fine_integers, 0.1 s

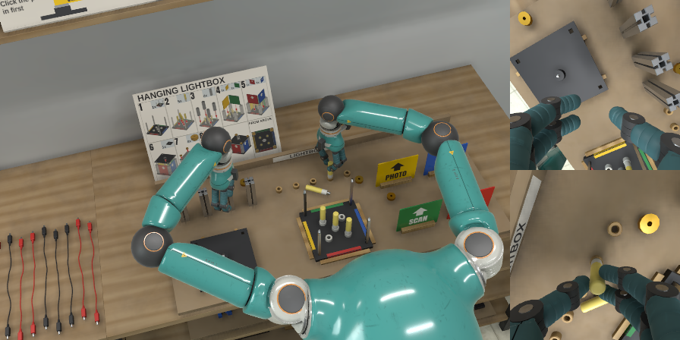R 589 -30 90, 0 0 -100, -86 -50 0, 7, tips 0 -13 146, 12 12 147, -12 10 148. L 456 303 207, 0 0 -100, 87 -50 0, 28, tips 0 23 145, 12 -22 147, -12 -22 147. Base. Camera -558 350 1549, 63 -8 -77, -22 -97 -8
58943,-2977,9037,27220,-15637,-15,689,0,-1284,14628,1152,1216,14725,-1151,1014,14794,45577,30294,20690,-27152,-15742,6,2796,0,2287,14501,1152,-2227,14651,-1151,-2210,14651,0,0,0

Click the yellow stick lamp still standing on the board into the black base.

58674,-2959,9734,27286,-15519,-15,0,0,-394,14173,1151,626,14420,-1151,273,14384,45584,30292,20684,-27150,-15740,7,2838,0,2298,14498,1151,-2191,14717,-1151,-2257,14701,2,22,1
